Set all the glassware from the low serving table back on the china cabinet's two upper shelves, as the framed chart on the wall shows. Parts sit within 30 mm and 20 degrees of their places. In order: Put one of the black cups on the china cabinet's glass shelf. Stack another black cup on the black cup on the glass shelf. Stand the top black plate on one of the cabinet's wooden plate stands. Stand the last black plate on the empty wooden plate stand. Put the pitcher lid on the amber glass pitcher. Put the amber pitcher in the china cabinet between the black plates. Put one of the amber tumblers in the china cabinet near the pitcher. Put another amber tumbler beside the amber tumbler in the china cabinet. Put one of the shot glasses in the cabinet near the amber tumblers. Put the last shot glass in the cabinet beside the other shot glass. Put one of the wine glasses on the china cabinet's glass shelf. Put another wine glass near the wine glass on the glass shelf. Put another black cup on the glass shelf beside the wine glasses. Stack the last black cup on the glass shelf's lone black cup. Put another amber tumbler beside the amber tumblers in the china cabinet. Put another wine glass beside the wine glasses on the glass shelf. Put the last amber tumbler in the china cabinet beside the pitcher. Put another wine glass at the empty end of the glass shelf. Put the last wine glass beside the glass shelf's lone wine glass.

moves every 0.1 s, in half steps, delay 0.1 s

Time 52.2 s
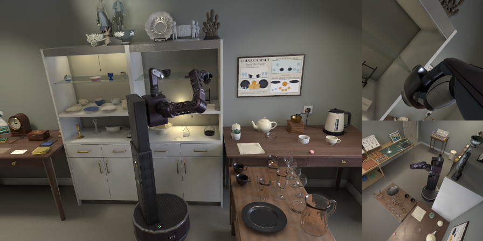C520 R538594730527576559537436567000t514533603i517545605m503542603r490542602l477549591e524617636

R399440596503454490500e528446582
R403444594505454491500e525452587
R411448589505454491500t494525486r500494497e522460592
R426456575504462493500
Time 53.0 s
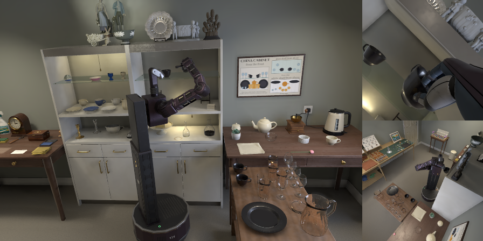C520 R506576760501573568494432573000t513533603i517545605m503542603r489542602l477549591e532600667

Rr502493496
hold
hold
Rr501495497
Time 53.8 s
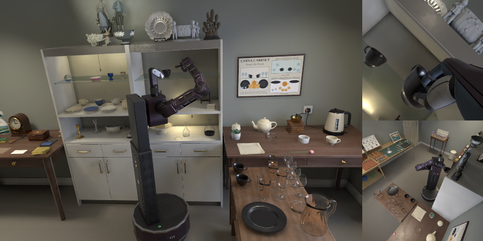C520 R505576761500573568493432573000t513533603i517545605m503542603r491542602l477549591e532600667

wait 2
B500499502
B499497510
B499493520
B498489531
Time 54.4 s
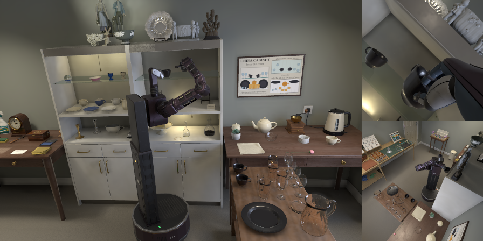C520 R504576761499573568492432573000t513533603i517545605m503542603r491542602l477549591e532600668

B498485541
B497482551
B497479559
B496477565
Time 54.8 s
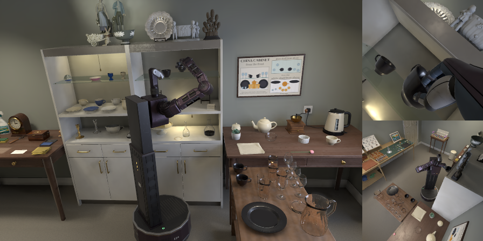C520 R499576763490573567482432571000t513533603i517545605m503542603r491543602l477549591e539600674

B496474572
B496473577
B497472580
B497471581
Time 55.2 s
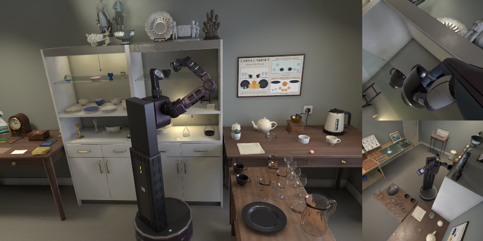C520 R490576766476573564467432566000t513533603i517545605m503542603r491543602l477549591e548600686

Rt494525487m501494496r500495497 B496471582
B496472579
B497473578
B497474572
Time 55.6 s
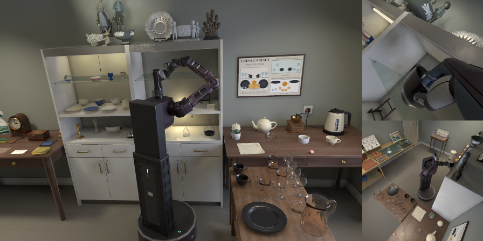C520 R480576766462573556453432556000t513532603i517545605m504542603r490543602l477549591e555600703

Rm500495497 B497476567
B497479560
B497482551
B497485543
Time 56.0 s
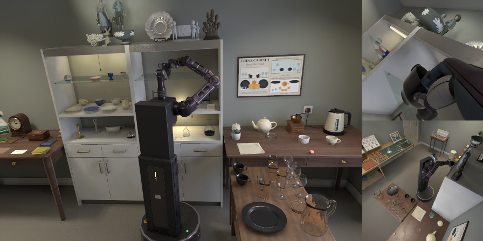C520 R473576765451573548443432546000t513532603i517545605m504542603r490543601l477549591e558600717

B498488533
B499492523
B499496512
hold
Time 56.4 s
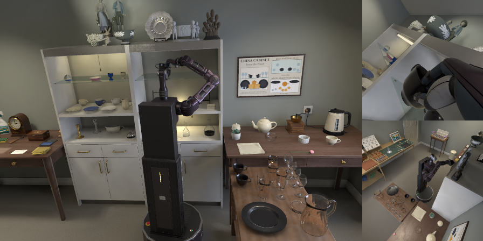C520 R469576764447573543439432541000t513532603i517545605m504542603r490543602l477549591e558600725

hold
hold
hold
R501500503
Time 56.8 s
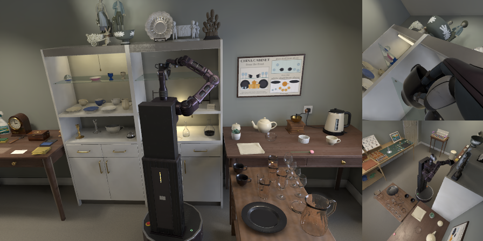C520 R468576764447573543439432541000t513532603i517545605m504542603r490543602l477549591e558600726

R500500523
R501500549501500498500
R504500584
R509502607504502498500
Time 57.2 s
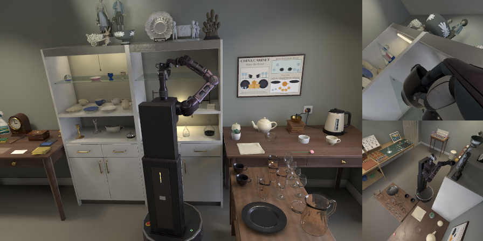C520 R469576770448574543438432540000t513532603i517545605m504542603r490543602l477549591e557601728

R513502624
R514502626505502499500e460518548
R513502628505502499500e451512548
R511502623
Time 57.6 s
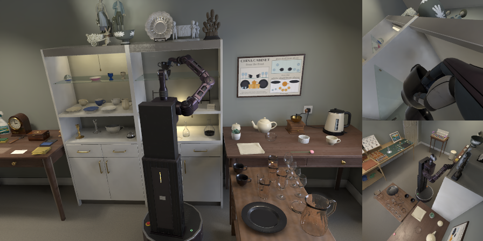C520 R472576795449573545438432539000t513532603i517545605m504542603r490543602l477549591e550605738

R507508606501502498500
R501516582497502498500
R494524550491500499500
R489528523487500502500
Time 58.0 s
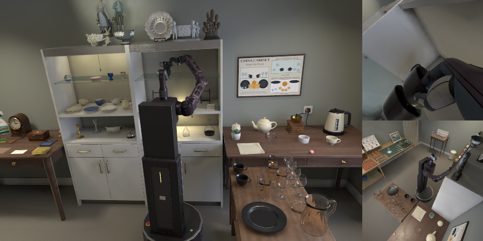C520 R474579815450575544437434541000t513532603i517545605m504542603r490543602l477549591e539607746

R488528509486500501500
R489528507487500502500
R491518504
R493506500497500501500
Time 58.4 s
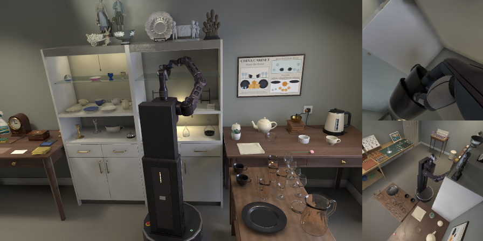C520 R472585817449578536437437546000t513532603i517545605m504542603r490543602l477549591e535609749

hold
hold
hold
Rt495525487r500495498l501499500
hold
